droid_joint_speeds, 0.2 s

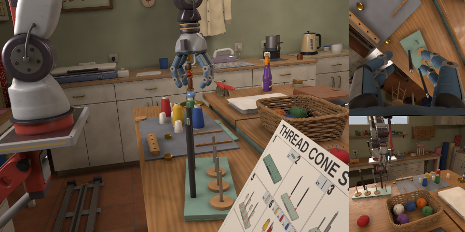R joints -5 19 120 0 41 43, 668 35 281, 0 0 -100, 79 -62 0, 60, tips 19 -38 147, 18 38 146, -18 38 146, -18 -38 146. Torso joints 523. Base. Camera 487 -947 458, 11 96 -27, 99 -14 -8

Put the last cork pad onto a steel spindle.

[-0.58, 0.09, 0.13, -0.02, -0.21, 0.57, 0.52, 0.000, 0.000, 0.000, 0.000, 0.000, 0.000, 0.000, 0.000, 0.000, 0.000, 0.000, 0.000, 0.000, 0.000, 0.000, 0.00]
